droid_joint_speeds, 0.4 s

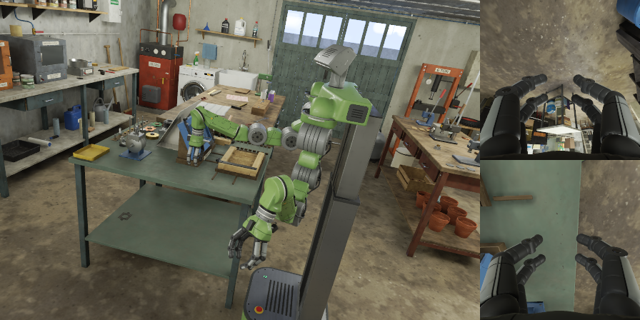R joints -11 33 45 30 128 137 50, 636 -88 127, 0 0 -100, 2 100 0, 52, tips 19 -34 147, 18 34 147, -18 33 146, -18 -34 147. L joints 75 -6 45 98 130 149 10, 241 619 159, 27 33 -90, -76 65 1, 40, tips 19 28 146, 18 -28 146, -18 -28 146, -18 28 146. Torso joints 678. Base. Camera 173 1419 833, 14 -91 -39, -97 -20 14

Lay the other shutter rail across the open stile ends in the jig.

[0.00, -0.01, 0.01, 0.00, 0.00, 0.00, 0.00, 0.59, 0.000, 0.000, 0.000, 0.000, 0.000, 0.000, 0.000, 0.000, 0.000, 0.000, 0.000, 0.000, 0.00, 0.00, 0.00, 0.00, 0.00, 0.00, 0.00, 0.69, 0.000, 0.000, 0.000, 0.000, 0.000, 0.000, 0.000, 0.000, 0.000, 0.000, 0.000, 0.000, 0.000, 0.005, -0.300, 0.002]
